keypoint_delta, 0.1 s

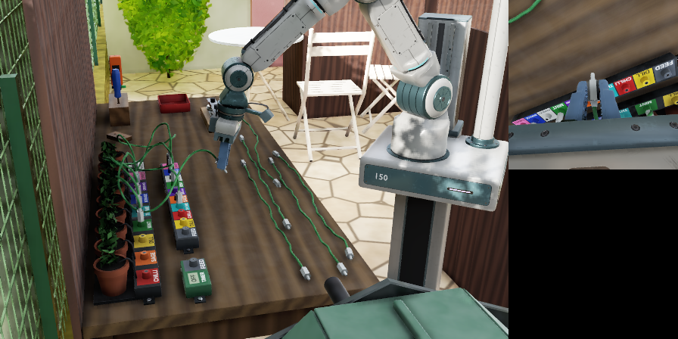R -79 555 1344, -17 98 1, -14 -1 -99, 15. Base. Camera 699, 0 39 92, 100 0 0

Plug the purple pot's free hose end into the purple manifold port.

R490506551448487482457488511 B500500500
